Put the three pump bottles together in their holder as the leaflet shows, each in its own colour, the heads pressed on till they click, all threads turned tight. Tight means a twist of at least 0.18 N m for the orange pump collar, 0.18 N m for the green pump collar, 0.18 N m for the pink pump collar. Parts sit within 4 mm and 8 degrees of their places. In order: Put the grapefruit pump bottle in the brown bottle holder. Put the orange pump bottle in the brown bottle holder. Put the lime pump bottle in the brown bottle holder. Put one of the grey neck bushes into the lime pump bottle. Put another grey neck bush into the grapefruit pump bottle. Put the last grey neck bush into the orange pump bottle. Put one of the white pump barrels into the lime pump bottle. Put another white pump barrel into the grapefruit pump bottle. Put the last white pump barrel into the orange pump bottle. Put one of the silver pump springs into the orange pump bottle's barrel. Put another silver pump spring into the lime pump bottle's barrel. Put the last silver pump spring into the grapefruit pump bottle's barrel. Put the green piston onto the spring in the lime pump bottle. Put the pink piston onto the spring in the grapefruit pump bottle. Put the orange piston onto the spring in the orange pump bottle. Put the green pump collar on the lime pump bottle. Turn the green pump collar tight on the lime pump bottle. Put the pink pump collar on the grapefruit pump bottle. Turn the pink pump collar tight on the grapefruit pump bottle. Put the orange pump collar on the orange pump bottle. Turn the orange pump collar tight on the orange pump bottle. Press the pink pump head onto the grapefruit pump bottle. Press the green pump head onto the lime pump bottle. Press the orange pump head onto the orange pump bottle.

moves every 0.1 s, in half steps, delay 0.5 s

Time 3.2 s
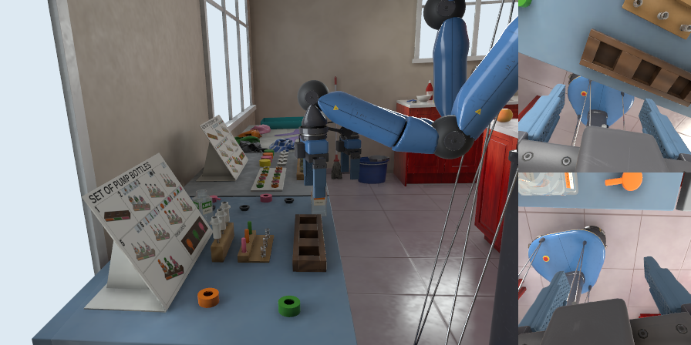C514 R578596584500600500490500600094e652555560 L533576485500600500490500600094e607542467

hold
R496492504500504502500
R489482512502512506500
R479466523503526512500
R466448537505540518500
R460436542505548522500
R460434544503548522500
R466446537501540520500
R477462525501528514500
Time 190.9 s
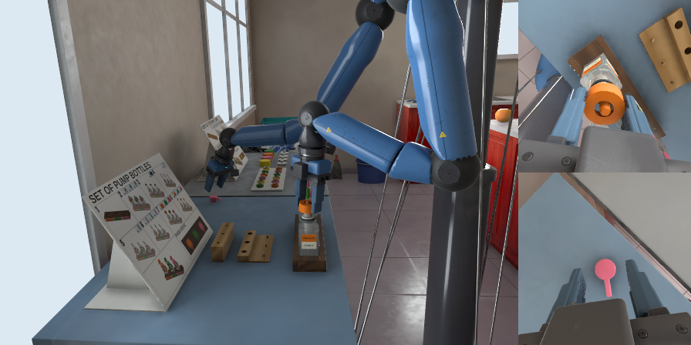C514 R452612616465588531566500575052e547544573 L529590485496600502437496578046e595553441

R500500500
L500504500
L500508500500502498500
L500510500
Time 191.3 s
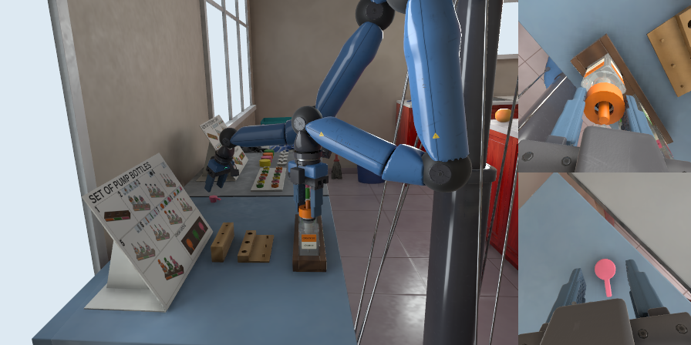C514 R452611616465588531566500575052e547544573 L529591485500600500437499578046e593553442

L500510500500500500500
L500510500
L500508500
L500506500
hold
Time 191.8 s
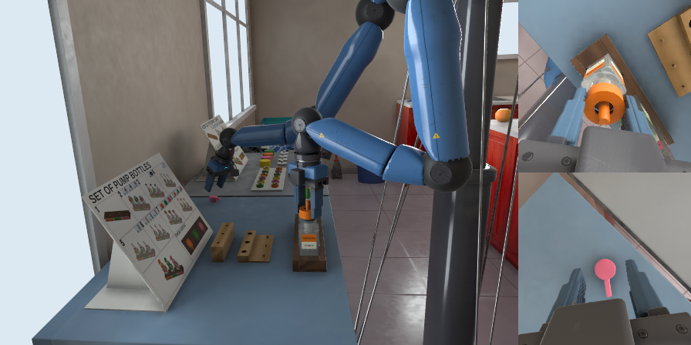C514 R452612616465588531566500575052e547544573 L529592485500600500438500578046e593553442

hold
L502500500500546500500
L502500500500592500500
L500500500502606500500
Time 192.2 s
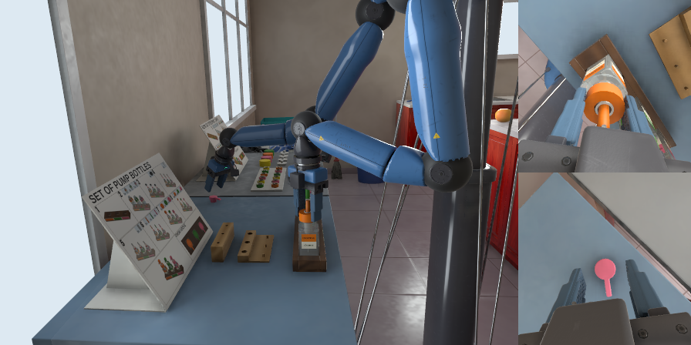C514 R452612616465588531566500575052e547544573 L529594485500600500438500578046e593553442

L500500500502608500500
L500500500500608500500
L500500500500608500500
L500500500500608500500
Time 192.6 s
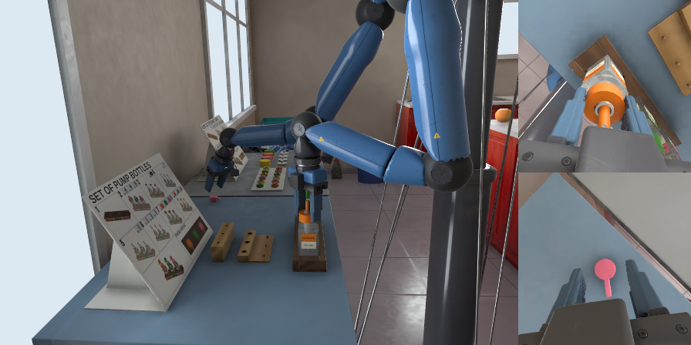C514 R452612616465588531566500575052e547544573 L529595485500600500459500591046e594553441

L500500500500608500500
L500500500500608500500
L500500500500608500500
L500500500500608500500
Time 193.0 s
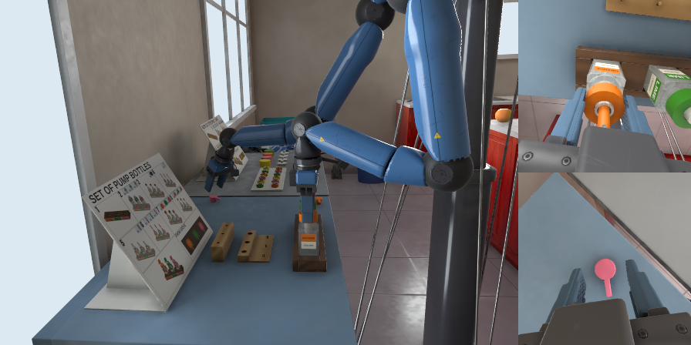C514 R452612616465588531566500575052e547544573 L529595485500600500539500592046e594553441

L500500500500608500500
L500500498500608500500
L500500498500610500500
L500500498500608500500
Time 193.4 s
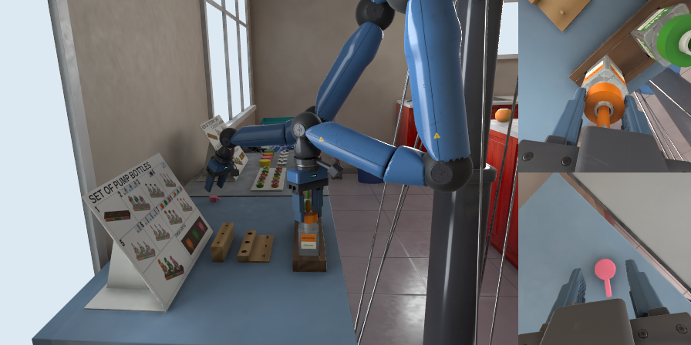C514 R452612616465588531566500575052e547544573 L529595485500600500594500533046e593553442

L500502500500608500500
L500502500500608500500
L500500498500608502513
L500500498502608502500
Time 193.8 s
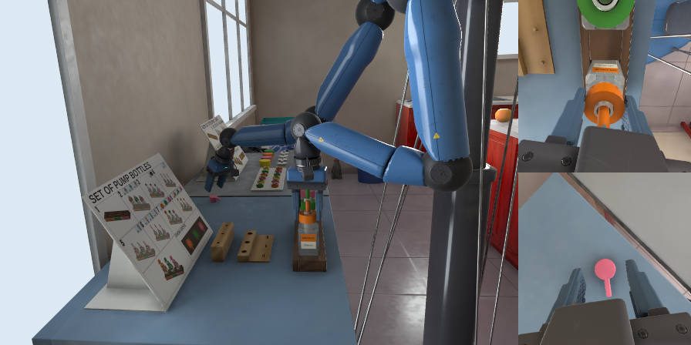C514 R452612616465588531566500575052e547544573 L529595485501600500592499462046e593553442

L500500500500594500500
L500500500500516500500
L500500500500434500500
L502500500500398500500
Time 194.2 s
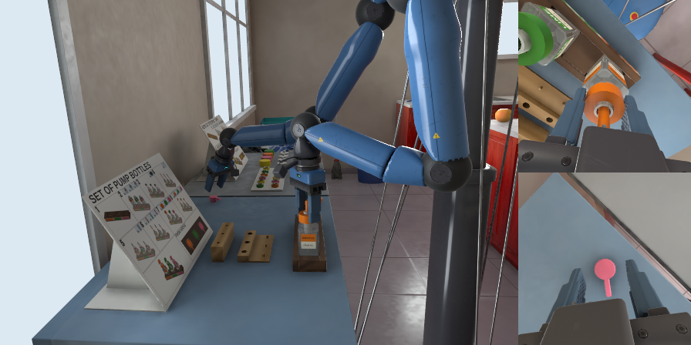C514 R452612616465588531566500575052e547544573 L529595485501600500534500406046e593553442

L502500500498392500500
L500500500500392498500
L500500500500392500500
L500498500498392500500
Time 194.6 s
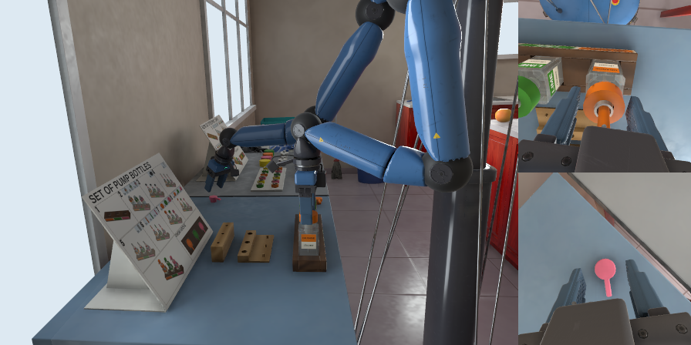C514 R452612616465588531566500575052e547544573 L529595485501600500490501400059e594553442

L500498500500390500500
L500500500500392500500
L500500500500392498500
L500500500500392498500
